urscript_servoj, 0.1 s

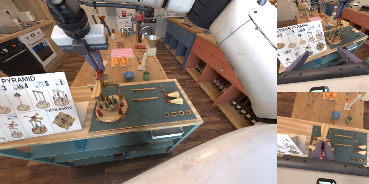R joints 118 6 -95 79 -84 91 86, 525 4 281, 37 -9 -93, -23 -97 0, 13. L joints -21 43 75 138 -70 97 -8, 306 345 261, 65 -51 -56, -54 -83 12, 128. Torso joints 387. Base. Head -21 47. Camera 145 -28 497, 64 -24 -73, -35 -94 0
servoj([2.0587, 0.1041, -1.6660, 1.3866, -1.4728, 1.5944, 1.4932]) # right
rq_move(229) # right
servoj([-0.3653, 0.7584, 1.3044, 2.4074, -1.2192, 1.6975, -0.1432]) # left
rq_move(0) # left
set_torso([0.387])
set_base([0.000, 0.000, 0.0000])
set_head([-0.3601, 0.8131])

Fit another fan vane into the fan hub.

rq_move(208) # right
set_base([0.000, 0.000, 0.0001])
